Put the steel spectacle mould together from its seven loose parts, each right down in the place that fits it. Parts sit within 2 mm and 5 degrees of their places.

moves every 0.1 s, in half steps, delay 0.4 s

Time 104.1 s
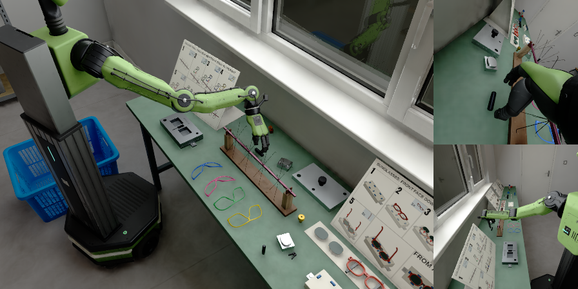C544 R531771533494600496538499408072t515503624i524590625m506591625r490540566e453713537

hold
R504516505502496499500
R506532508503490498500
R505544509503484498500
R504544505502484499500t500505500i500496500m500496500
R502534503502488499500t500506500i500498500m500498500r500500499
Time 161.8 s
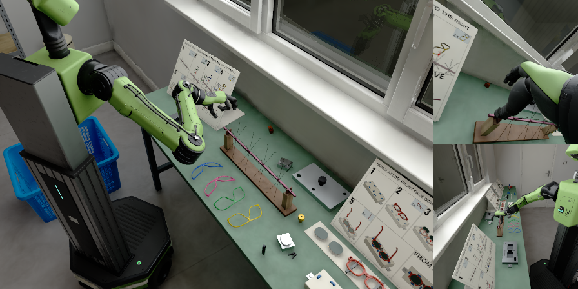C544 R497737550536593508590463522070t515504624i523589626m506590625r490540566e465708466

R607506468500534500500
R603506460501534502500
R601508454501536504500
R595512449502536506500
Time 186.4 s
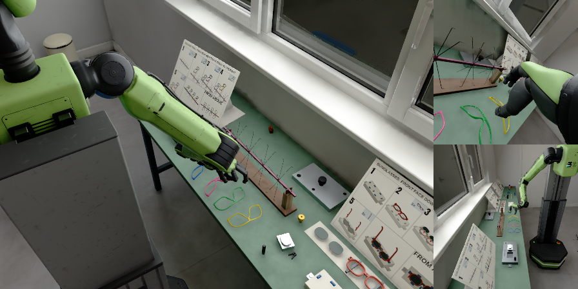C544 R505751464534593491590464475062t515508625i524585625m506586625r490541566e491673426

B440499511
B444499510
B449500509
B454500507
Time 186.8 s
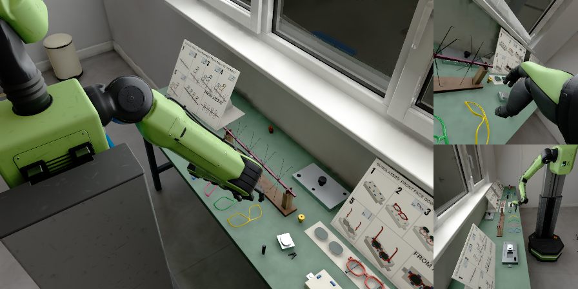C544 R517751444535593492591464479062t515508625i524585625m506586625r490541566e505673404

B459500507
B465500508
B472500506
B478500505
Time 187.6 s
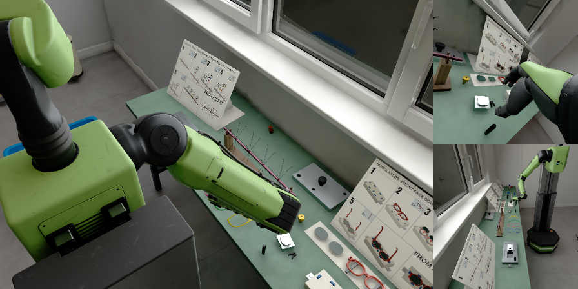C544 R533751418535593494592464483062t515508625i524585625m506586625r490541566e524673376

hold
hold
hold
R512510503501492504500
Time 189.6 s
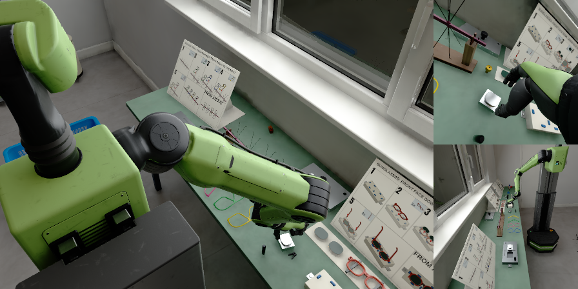C544 R547765419501600501594498535062t515508625i524585625m506586625r490541566e539656371

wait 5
R502498499
hold
R500500500
hold
R498504501
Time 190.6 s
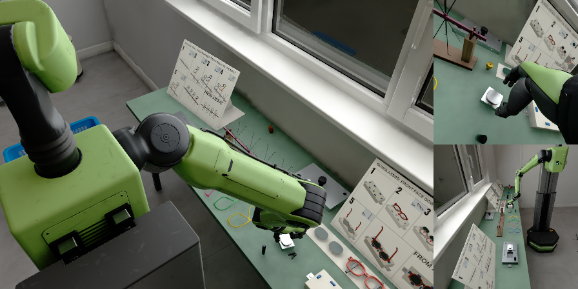C544 R547768419500600501594499533062t515508625i524585625m506586625r490541566e537660370

R501518507500502500500
R499534516
R497544515498506501500
R496544511497510500500t500504500i500496500m500496500
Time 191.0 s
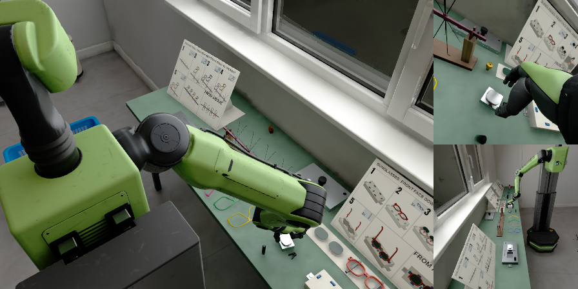C544 R547768419500600501594499533062t515508625i524585625m506586625r490541566e537660370

R498536507499510498500i500498500m500498500
R498524504500506500500t501512499i500494500m500494500r500500498
R500512500t500502500i500499500m500499500r500499500
R500504500500502500500t500510499i499493499m500494499r500500499
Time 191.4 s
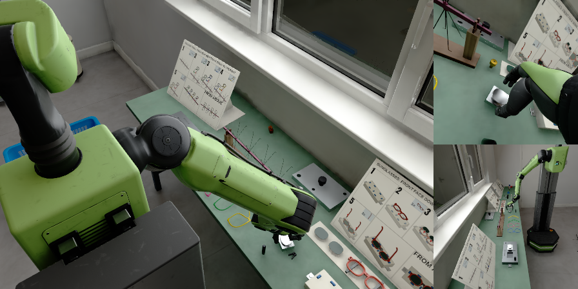C544 R547776421500600500595500530062t515508625i524585625m506586625r490541566e532666371

Rt499496500i500501500m500500501r500500501
Rt500502500i500497500m500497500r500500501
Rt500498500i500496500m500496500
Ri500495500m500495500
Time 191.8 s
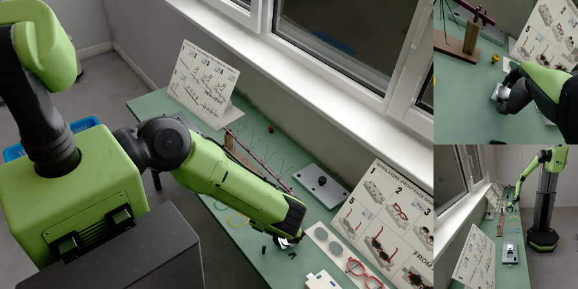C544 R547780421500600500596500526050t515516624i524581625m506581625r490540565e527672372

Ri500495500m500495500
Ri500501500m500501500
Rt501510499i500496499m500497499r500500499
Rt501520497i499492499m500492498r500500497
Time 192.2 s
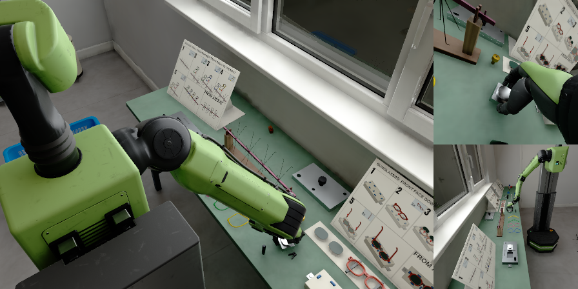C544 R546780421500600500597500526046t515516624i523576625m506577625r490540566e527672372

Rt502526495i499488498m500488497
Ri499488498r500500497
R500496500500498500500t502526494i499486497m499487496r500500497
R503476500500492500500
R503450500500484500500r500500497
R503424500502478499500r500501497
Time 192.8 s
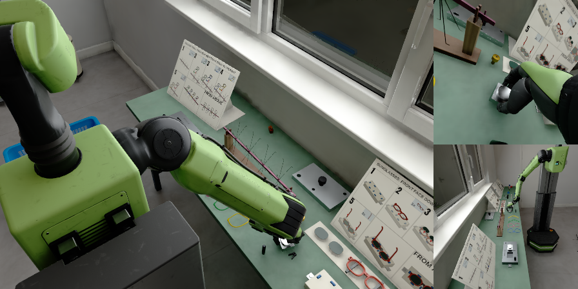C544 R546780421500600500597500526041t515519624i523574625m507575625r490540564e527672372

R499412498502478499500
R496422495502492493500
R494444489503508488500r500501498
R495468487505522484500
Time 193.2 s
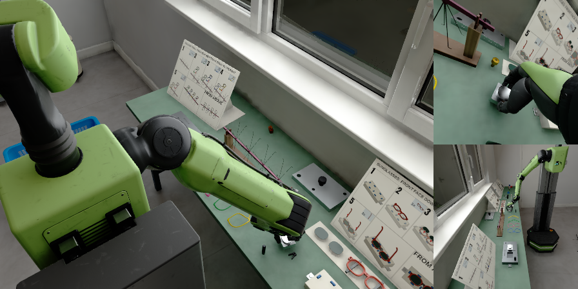C544 R547776422500600500595500531041t515519624i524574625m506574625r490540560e531668371

R496484485505528484500
R492490483505532484500t502526493r500501499
R490490480504532482500
R485488481503530485500
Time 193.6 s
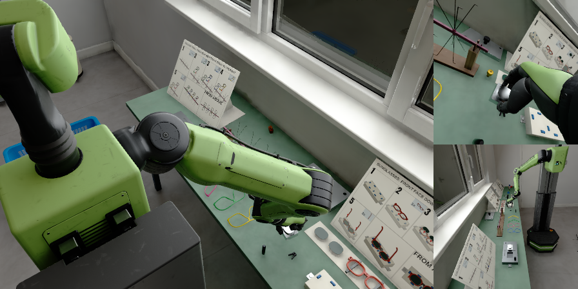C544 R547761421505600501593495537041t515519624i524574625m506574625r490541558e540653374

R484488482502526486500
R485490484501522489500
R487490487501516492500
R494494492501510494500
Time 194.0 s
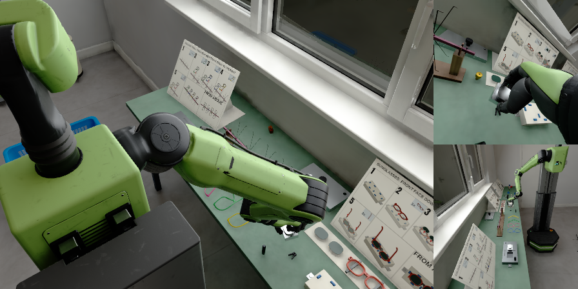C544 R546758418518598503597482516040t515519624i524574625m506574625r490543556e537659372

R498496497
hold
R497498500
hold
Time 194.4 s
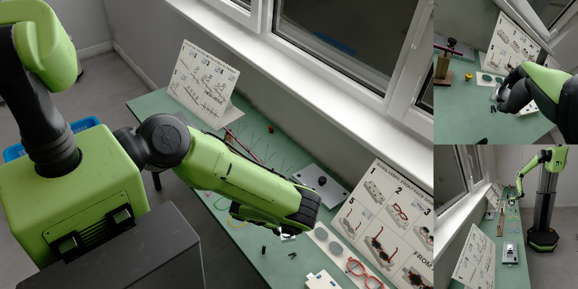C544 R544756415526597501597474500040t515519624i524574625m506574625r490543556e534664370

hold
hold
R496498498
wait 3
B501500500
B506500500
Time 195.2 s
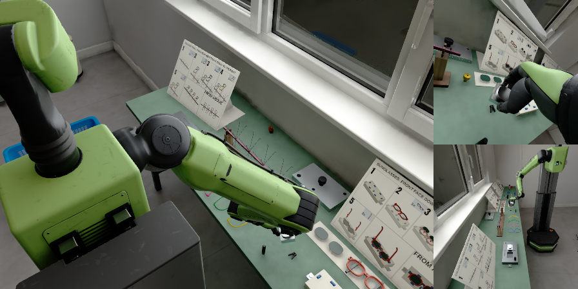C544 R544756414527596500596473499040t515519624i524574625m506574625r490543556e533665370

B513500499
B521500499
B528500499
B534500499
B540500498
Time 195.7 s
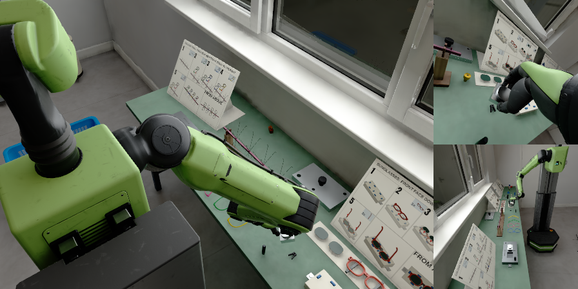C544 R543756415527596500596473499040t515519624i524574625m506574625r490543556e533665371

B547500497
B553500497
B558500497
B562500497
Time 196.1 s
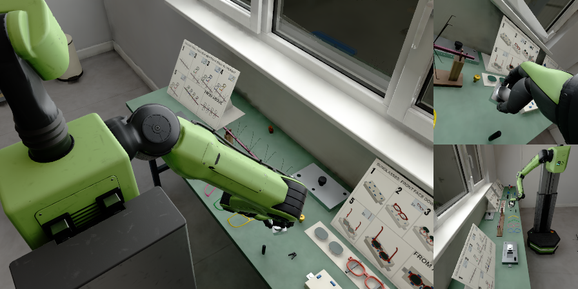C544 R537756423527596500596473498040t515519624i524574625m506574625r490543556e527665380

B566500497
B569500497
B572500497
B574500497
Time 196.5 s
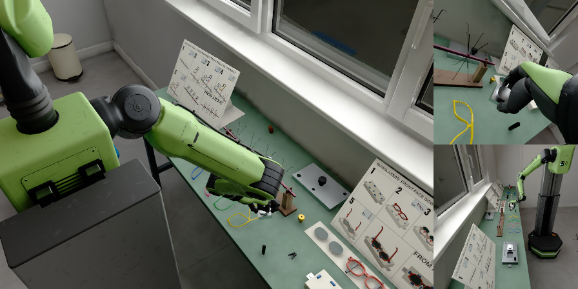C544 R526756440527596500596473498040t515519624i524574625m506574625r490543556e515665396

B576500496
B577500496
R499498498 B577500496
B576500497
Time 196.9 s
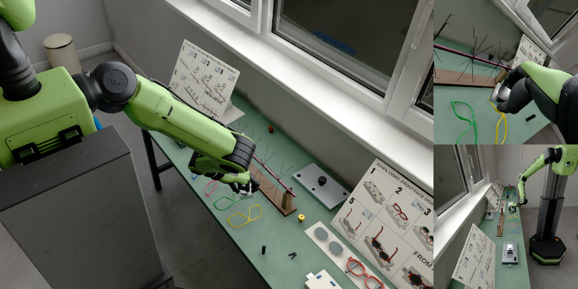C544 R510756462527596500596473497040t515519624i524574625m506574625r490543556e499665419

B574499497
Rt501526493m500488497 B573499497
B569500498
B566500499
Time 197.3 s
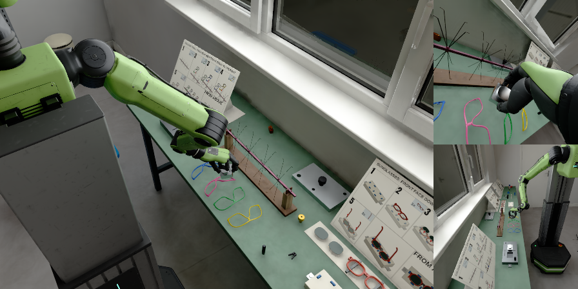C544 R493756488527596499596473496040t515519624i524574625m506574625r490543556e481665444

B562500498
B558500497
B553500498
B547500497
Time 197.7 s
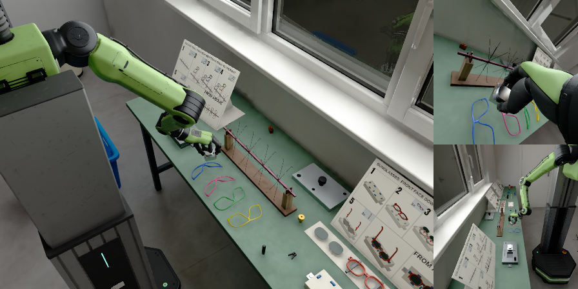C544 R477756512527596499596473495040t515519624i524574625m506574625r490543556e465665468

B542500498
B535500498
B529500499
B521500499
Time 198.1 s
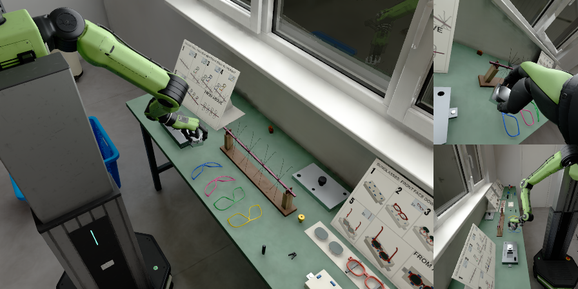C544 R464756532527596499596473495040t514519624i524574625m507574625r490543556e452665488

B514500500
B507500500
B502500507
B500500523
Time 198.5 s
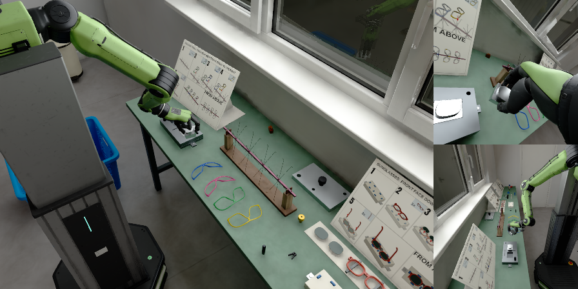C544 R456756544527596498596473494040t514519624i524574625m507574625r490543556e444665500

R497498500 B500500542
R495498504500498500500 B500500555
R494498505 B500500558
B500500552
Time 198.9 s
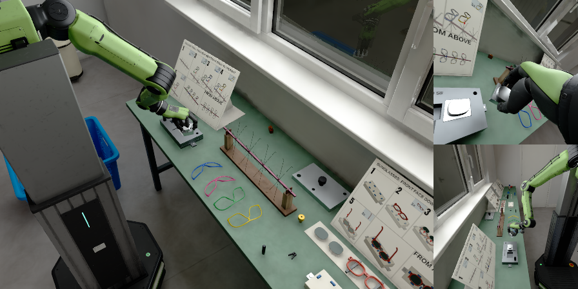C544 R454756547527596499596473494040t514519624i524574625m507574625r490543556e442665504

R498496497500500500500 B500500537
R501496494 B500500517
Rt503526493m499487496
R502498496
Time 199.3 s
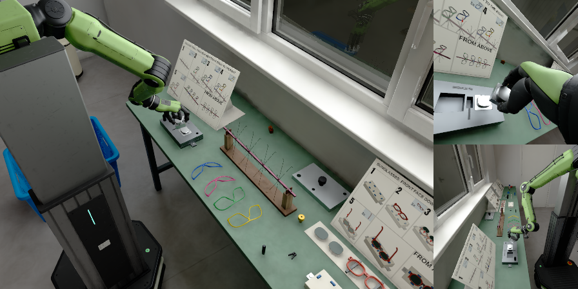C544 R442756562526596502596473508040t514519624i524574625m507574625r490543556e436665517

hold
hold
hold
R502500509498490504500
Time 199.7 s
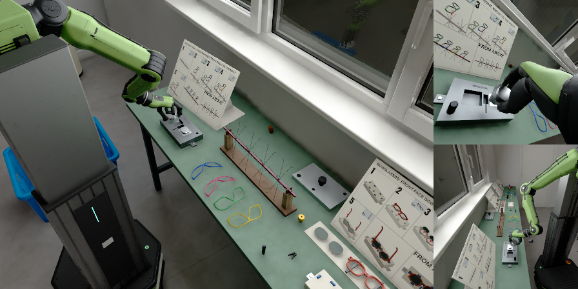C544 R436756568526596504595473515040t514519624i524574625m506574625r490543556e433664523

R506506521496482508500
R509510528496474511500
R507512532495470514500
R506508533494468515500
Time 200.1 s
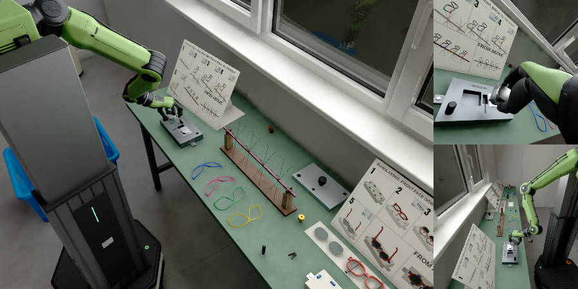C544 R436756567526596504595473515040t515519624i524574625m506574625r490543556e433664522

R503508530494468515500
R501506527493468513500
R500504526493468513500
R497504525493468513500
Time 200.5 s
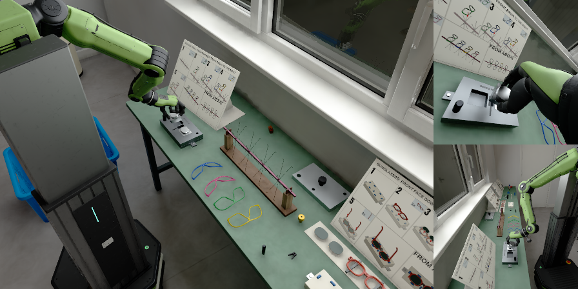C544 R438758573518598505593481531040t515519624i524574625m506574625r490543556e436660525

R497510522494474512500
R499524516499492508500
R499536508502510503500
R497536500503516500500
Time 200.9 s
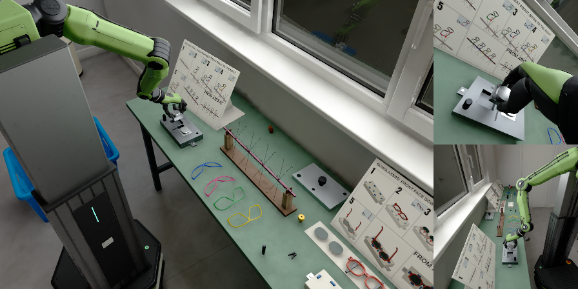C544 R438761579507600503585492553040t515519624i524574625m506574625r490543556e438655528

R495526496502514499500
R495512496500508500500
hold
hold
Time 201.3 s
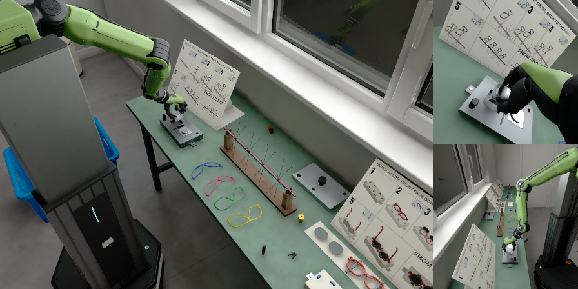C544 R438766583501600502580498559040t515519624i524574625m506574625r490543556e436658528

hold
hold
R500500500498496501500
R500502500498494501500
R500502500497492500500
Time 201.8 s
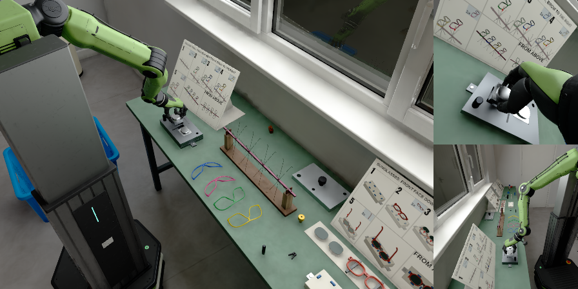C544 R437770583501600502584498554040t515519624i524574625m506574625r490543556e433663527

R500502500497492500500
R498502501498498501500
R497504500500504500500
R498506497502508499500
R498508497502510499500
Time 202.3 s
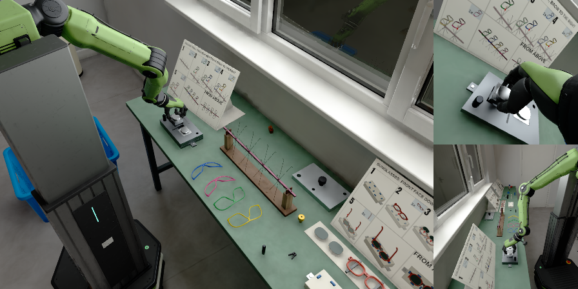C544 R437771583501600501582499557040t515519624i524574625m506574625r490543556e433663527

R499510498
R499512498
R500508497498500501500
R499502498500500500500
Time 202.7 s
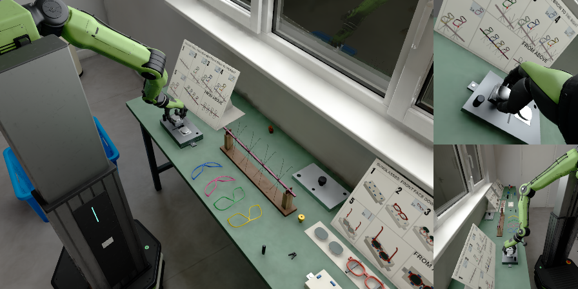C544 R437772583501600500583499556040t515519624i524574625m506574625r490543556e432665527

hold
hold
R499502498t501513498i499493499m500493498
Rt500499500i500499500m500499500
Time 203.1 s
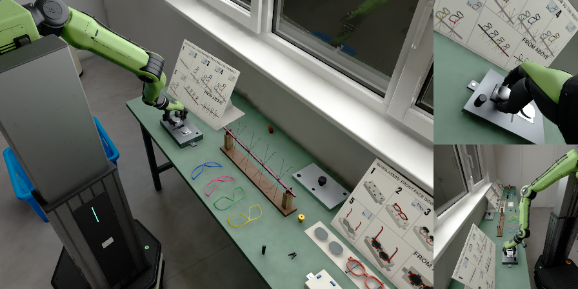C544 R437775583501600500584499554040t515519624i524574625m506574625r490543556e430668527

Rt500498500i500501500m500501500
Rt500497500i500502500m500502500
Rt500496500i500503500m500504500
Rt500490500i500508500m500508500r500499502
Rt499489500i500509500m500509500r500499505
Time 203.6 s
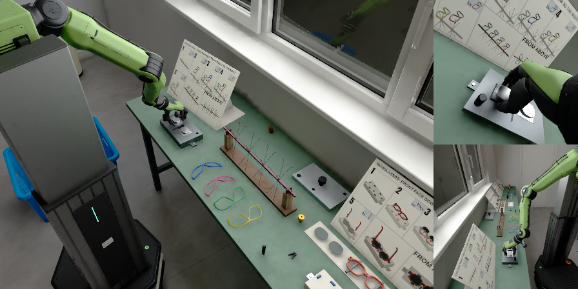C544 R437775583501600500584499554042t515518624i524576626m506576625r490543556e430668526

Rt499490500i500508500m500508500r500499506
R501500502i500505500r500499506
Rr500499505
Rt500501500i500499500m500500501r500499504
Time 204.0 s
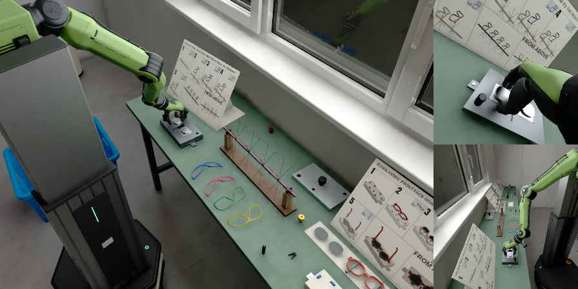C544 R437775582501600500584499554052t516514624i524580625m506580625r490542557e430668526

Rt500508500i500497500m500498500
Rt501517499i499493500m500493499r500500498
Rt502524497i499490499m500489498
Rt500497500i500499500m500499500r500500501
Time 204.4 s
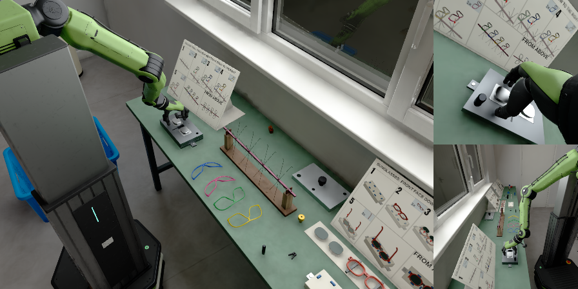C544 R437775583501600500584499554065t515506624i524587625m506586625r490541564e430668526

Rt499489501m500504501
R500500500t499485501i501505500
Rt500494500
Rt500501500i500498500m500498500
